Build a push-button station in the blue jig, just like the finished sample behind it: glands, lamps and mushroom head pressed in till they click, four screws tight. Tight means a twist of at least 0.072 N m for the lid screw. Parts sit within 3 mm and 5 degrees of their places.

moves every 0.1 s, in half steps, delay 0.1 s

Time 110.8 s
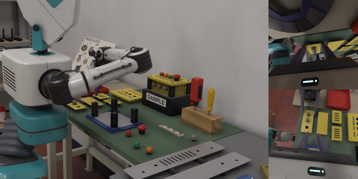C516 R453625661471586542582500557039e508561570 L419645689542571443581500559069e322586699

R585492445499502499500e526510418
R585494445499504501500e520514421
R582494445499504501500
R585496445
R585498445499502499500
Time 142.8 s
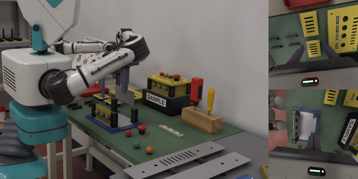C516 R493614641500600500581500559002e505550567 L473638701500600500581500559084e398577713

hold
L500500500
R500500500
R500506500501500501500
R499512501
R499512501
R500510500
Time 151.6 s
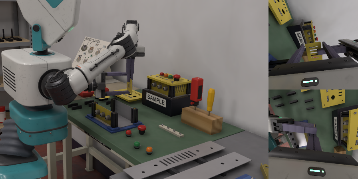C516 R499606661499600500596501527001e492551588 L499609670596500529500400500084e395598713

hold
R503502494500490500500 L476502497497498503500
R505502488500480500500 L452506500496498507500
R506502484500474500500 L456514519492496517500
R509504484500468500500 L469522540487494526500
R512506481500464500500 L475524545483494531500e450456517
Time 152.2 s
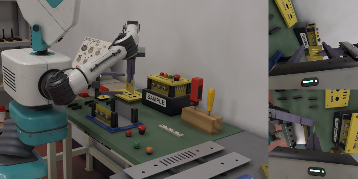C516 R500606659499600500590501543001e494551585 L491612672595511531510401505084e389596714

R510504480500464500500 L474524547485494532500e450452514
R509502481500466500500 L474524547485494532500e451454509
R510504480500466500500 L472526545485494532500
R509504478499464501500 L472526545485494532500
R509504478499464501500 L471526547485494532500
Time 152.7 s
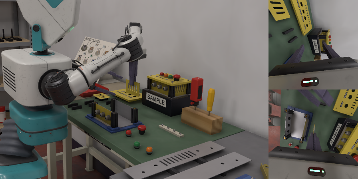C516 R503608653499600500570500571001e499552580 L483619685585543532538410520084e375585717

R506504478500466500500 L471524547485494532500
R503504476500466500500 L470524545483494533500
R503504473500464500500 L470524543483492533500
R502506474500464500500 L470524543485492532500
R500506473500466500500 L468524544485494532500
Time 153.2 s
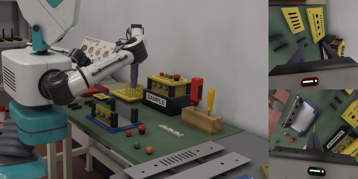C516 R505609646500600500542500591001e504553573 L475625698565571527561430536084e367579717

R497504470500466500500e513498471 L468522544485494532500
R496502469500466500500e511496470 L470520543485494532500
R494504468499466501500 L470520543485494532500
R490504467499464501500 L468520544485494532500
R488504465500464500500 L467520543486492530500e523486499
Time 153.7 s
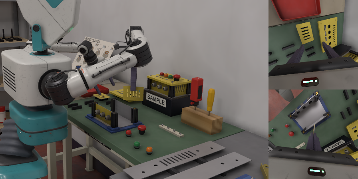C516 R503611638499600500509500600001e508554565 L467631710539591517577458549084e367576717

R487504464500466500500 L467520543486492530500
R485504462499466501500 L468518541485494532500
R485504462499464501500 L468518541485494532500
R487506461500464500500 L471516538487494529500
R484504461500466500500 L477510528491496522500
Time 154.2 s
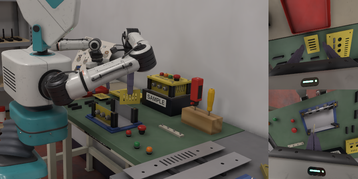C516 R500612628500600500474500597001e511556555 L458636722509600504581490558084e375574717

R484504461497466500500 L485506519495498514500
R485504462497466500500e504500471 L492504509
R487504467500468500500 L497502503
R489502474500476500500
R492502482499484501500
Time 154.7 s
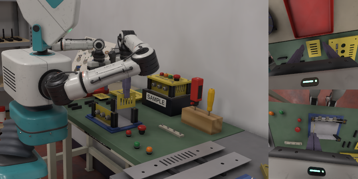C516 R496613618500600500445500584001e513557546 L455638725500600500581500559084e380574716

R497500492499492501500
R497500497
hold
R500500500
hold
hold
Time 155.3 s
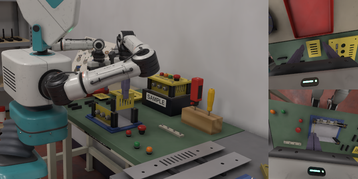C516 R495613616500600500441500581001e513558544 L455638725500600500581500559084e380574716

R500508500
R500514500
R501514501
R501510501
hold
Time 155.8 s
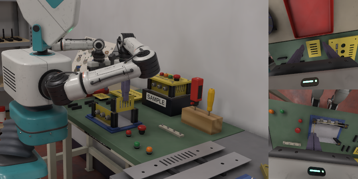C516 R495616616500600500441500581001e514559544 L455638725500600500581500559084e380574716

R501504501
hold
hold
R501522501
R501544501 L500502500
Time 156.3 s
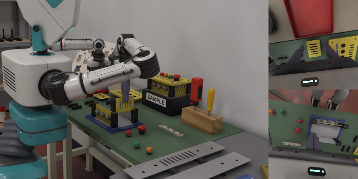C516 R495617616500600499441500581001e514559544 L455638725500600500581500559084e380574716

R501556501 L499518501499498501500
R501558501 L497534503
R501550501 L499538504
R501536501 L499530501
R501518501 L500516500
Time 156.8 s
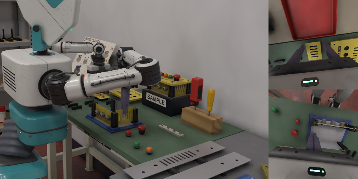C516 R495631616500600499441500581001e516566544 L454644726499600500580501560084e380576717

hold
hold
R501500501501500501516 L500500500500500500460
L500500500500500500460
L500500500500500500460
hold
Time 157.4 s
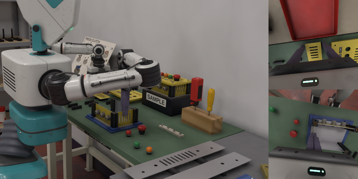C516 R495633616499600500441500581001e516568544 L454645726500600500580500560084e380577717

L500500500500500500460
L500500500500500500490
L500500500500500500490
L500500500500500500490
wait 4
R500470500e494478503 L501474493497500503500
R496444502500504500500 L501450484493498505500
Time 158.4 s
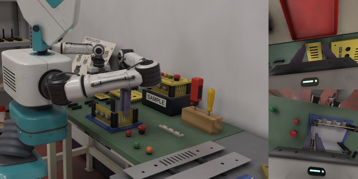C516 R495632616499600500441500581017e516568544 L454645725499600499580501560069e380577717

R484442512500516500500 L500450462485494511500
R473454521499530499500 L500466441477492520500
R467464524499536499500 L502472432474492522500e550488489
R466468526500536500503 L499472429471492523500e546490488
R464470524501536501500 L498470431473492521500
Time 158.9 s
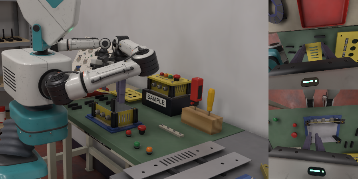C516 R489619621500600500461500592017e513559549 L454634712485597481575524562069e389573715

R466470526500536500500 L500470432473490521500
R466470526500536500500 L501472431471490523500e540498485
R466470526500536500500 L501472431471492523500e542492484
R466470526500536500500 L502472432473492521500e538498485
R466470526501536501500 L502472432473490521500e533504487
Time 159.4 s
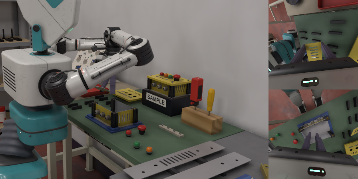C516 R479610628500600499495501600020e508551558 L454626692468583454561555557069e401572711

R466470526501536501500 L501476431471490523500e528506487
R466470526500536500500 L502476432473490521500e529502489
R467470524500534500500 L502476432473490521500e524500489
R469474523500532500500 L504478433473490521500e521504489
R475480518500526500500 L504480433473492521500e521518492
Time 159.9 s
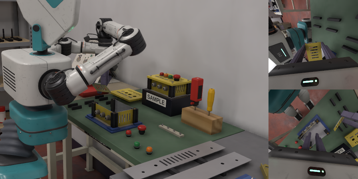C516 R470602635500600500530501596020e501543566 L455619673458560431542580544069e409573708

R484486512501518501500 L504480433471492523500e517526494
L505482435471490523500e511532497
R499498501 L505484435473490521500e504548501
L505484435473490521500e501560501
L507484436471490523500e499574499
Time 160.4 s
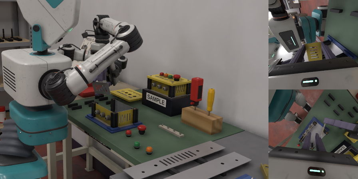C516 R467599637499600500540500592020e498540569 L456614654455530416520595523069e413581706

L507482439473490521500e493584496
L506484443474490520500e490582493
L505488456478492515500e491564492
L504492471485496511500e495546490
L502494486493498505500
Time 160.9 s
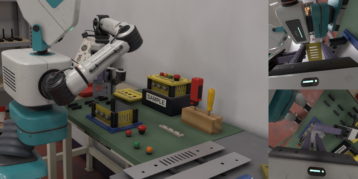C516 R467599637499600500540500592020e498540569 L458610639459502409501600502069e411601705

hold
hold
hold
R501514499500500497500
R500528497
R499530499
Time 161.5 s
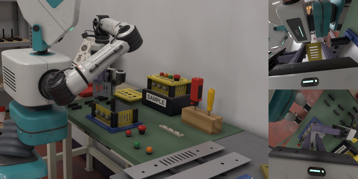C516 R467600637500600500540500592020e498541569 L458609638460500409500600500069e411604704

R500524500
R500514500
hold
hold
R500500500500500500480
hold
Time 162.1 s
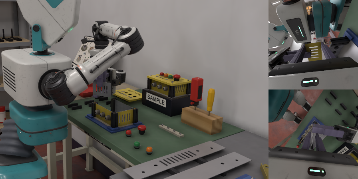C516 R467605637501600500540500592020e499543570 L458609638460500409500600500069e411604704

hold
hold
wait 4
L500500500500500500515
hold
hold
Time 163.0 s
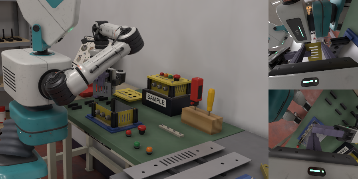C516 R467605637501600500540500592001e499542570 L458609638460500408500600500069e411604704

hold
hold
hold
R500498500
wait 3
R502502504500492500500 L504498525501502499500e505506494
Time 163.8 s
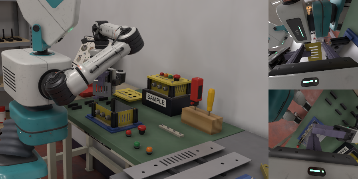C516 R467605637500600500540500592001e499543570 L458609638460500408500600500084e411604704

R503504508500482500500 L505496548507502495500e507500495
R502506513500474500500 L481494548515504489500
R501508514500468500500 L452488541523508480500
R501510514500466500500e498508514 L440484537527510479500
R504510514500466500500 L442484537527510479500
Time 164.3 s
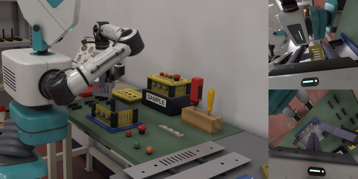C516 R467607639500600500522500598001e500545572 L454608648457513411509599511084e408600707

R505508515500468500500 L445486537526510478500
R504508517500468500500 L448486534523508480500e453448525
R502508515500466500500 L459488527518506486500e461448519
R502508515500466500500 L473492518514506491500e472468510
R505510515500466500500 L486496509507504495500e492486503
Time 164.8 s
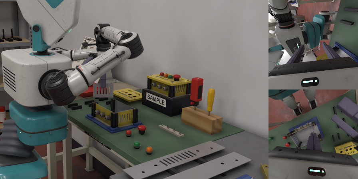C516 R468609644500600500489500599001e499548576 L439604657456541420528591531084e395588714

R505510515500466500500 L497498503
R502508515500466500500
R502508515500466500500
R502508515500468500500
R502508513500470500500
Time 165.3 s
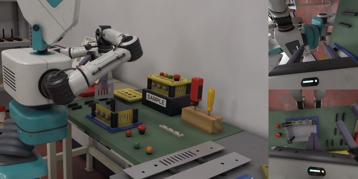C516 R469612648500600500457500590001e499552580 L438603659456545422531589534084e394586714

R502506510500478500500
R502504507500486500500
R502502504500492500500
hold
hold
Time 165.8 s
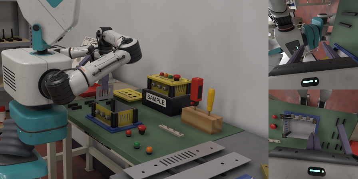C516 R469614651500600499441500580001e499554582 L438603659456545422531589534084e394586714

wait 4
R499506499501500501500
R497512497
R500512497
R500510500
R500506500
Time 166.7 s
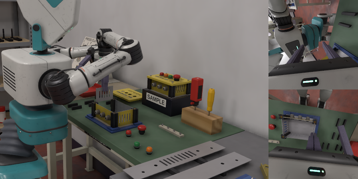C516 R469616650499600500441500580001e500555582 L438603659456545422531589534084e394586714

hold
hold
R500522500
R500546500
R500556500
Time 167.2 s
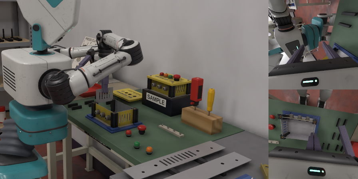C516 R469618650500600500441500580001e500557582 L438603659456545422531589534084e394586714

R500556500
R500548500
R500534500501500499516
R500518500
hold
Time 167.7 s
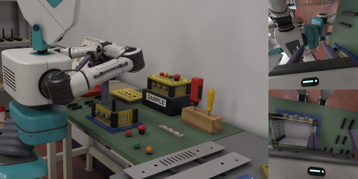C516 R469632650500600500441500580001e502563582 L438603659456545422531589534084e394586714

hold
hold
hold
hold
hold
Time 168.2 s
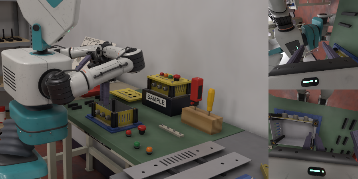C516 R469633650500600501441500580017e502564582 L438603659456545422531589534084e394586714

R500496500 L499500501501500499500
R500474500500502500500 L495502506507502495500
R502454491500504503504 L489504515512504489500e487478505
R518458462500514506500 L485508522519506485500e479466505
R534474433500524508507e537486423 L481508526523508483500e473464506
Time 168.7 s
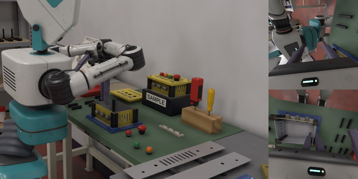C516 R470626648499600501443498582017e502561581 L436604661457552426536585539084e392584715

R540488420501530511500e543496404 L480508528525508482500e471468506
R541496416502532513504e542508397 L480508531524508479500e469474504
R540500415501532514500e534514394 L482508532524508479500e468478506
R541502416499532513504 L480508531526508480500
R541502416499532513500 L480508531526510480500
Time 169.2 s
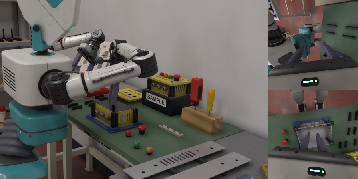C516 R481624626488599505470492595032e513561555 L430606669465575445554565553084e384576716

R540502417501532511503 L482506532526510480500
R539502422501530511500 L483504531526508480500e462482500
R535504426499530513500 L482506532526508480500e456474498
R532506429499532513500 L482506532525508482500e456482498
R532506432499532513504 L483504531523508480500
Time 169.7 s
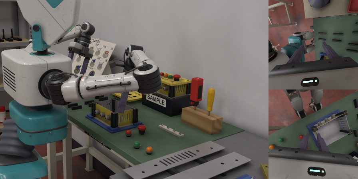C516 R492625604479597512501488599035e515568525 L425608678477592469569538561084e373571716

R529508435501532511500 L483504531524510479500
R525508439501532511500 L482504532526510480500
R524510444501530511500 L483502531525508482500
R524512446501530511500 L486500528523506483500
R519514450499532513500 L488500522516506488500
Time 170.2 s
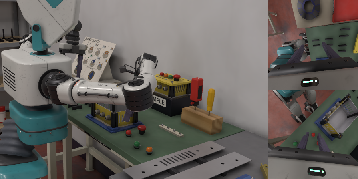C516 R499627587473594521533489594039e507575501 L421609687495600493579509561084e360571715

R516514452499532513500 L492500515510504492500
R516516455501530511500 L498502509506502497500
R516516458501532511500
R515516460501532511500 L500500500500500500500
R514518458501530511500
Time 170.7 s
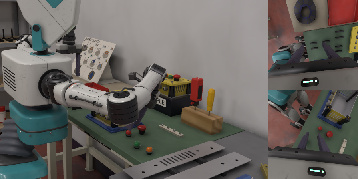C516 R504631574470590531561494579039e496580486 L419609689500600500581500559084e355572715

R515516460501530511500
R515514462502530510500
R510512471502522507500
R506508481500514506500
R505504491
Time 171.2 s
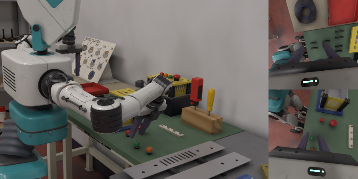C516 R507635564470587540579499561039e485583476 L419609689500600500581500559084e355572715

hold
R500500500500500500500
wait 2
R499518501
R499536501
R500536500
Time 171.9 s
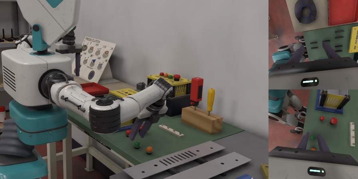C516 R508638564470587540581500559039e484583476 L419609689500600500581500559084e355572715

R500528500
R500518500
hold
hold
R500498500500500500461
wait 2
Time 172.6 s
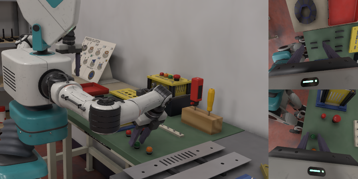C516 R508643564470586540581500559039e484584476 L419609689500600500581500559084e355572715

hold
hold
hold
hold
hold
R498486514500508500500
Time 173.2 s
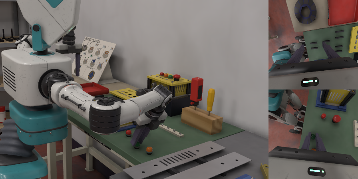C516 R508643564470586540581500559022e484584476 L419609689500600500581500559084e355572715

R496470531500518500500
R495456544500526500500
R493448553500532500500
R491444557500536500500
R491442557501536501500
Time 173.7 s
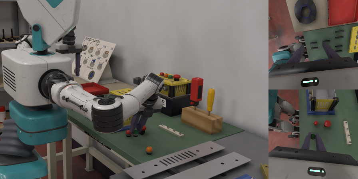C516 R506633574480587545592500540022e485583477 L419609689500600500581500559084e355572715

R493444556501534501500
R494448551503532500500
R495460538503524500500
R498472526501516501500
R499488513
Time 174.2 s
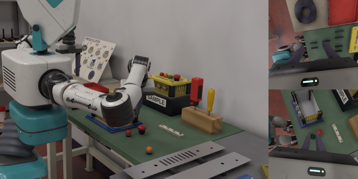C516 R504619587494586550599500513022e492580482 L419609689500600500581500559084e355572715

R499496504500502500500
hold
hold
hold
B500500508
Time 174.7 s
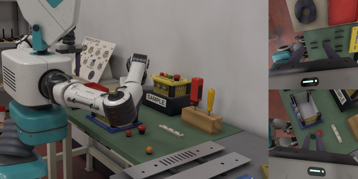C516 R504618588495586550599500510022e494580484 L419609689500600500581500559084e355572715

B500500523
B500500539
R500500503 L497500500 B500500552
B500500561
R499500501 B500500566
